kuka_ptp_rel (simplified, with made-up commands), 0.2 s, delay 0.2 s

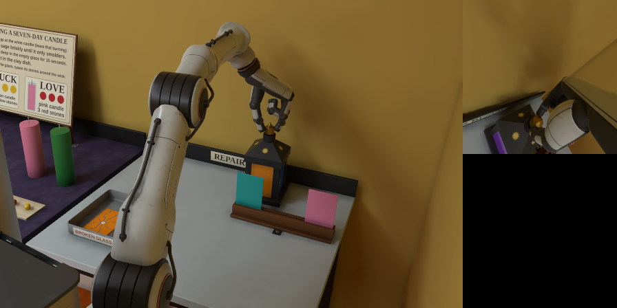R joints -17 36 57 -60 87 44, 788 104 1097, -2 0 -100, 68 -73 -1, 12, tips 22 44 176, 22 92 178, 10 64 89, -15 61 79, -31 60 72. Torso joints 488. Base. Camera -410 -451 1667, 77 44 -45, 51 -86 4

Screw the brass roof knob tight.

PTP_REL {A1 3.07, A2 -2.79, A3 4.24, A4 13.16, A5 -10.50, A6 -17.23}
GRIP(11.1)
SET_little({little_x -1.7, little_y 0.1, little_z 0.0})
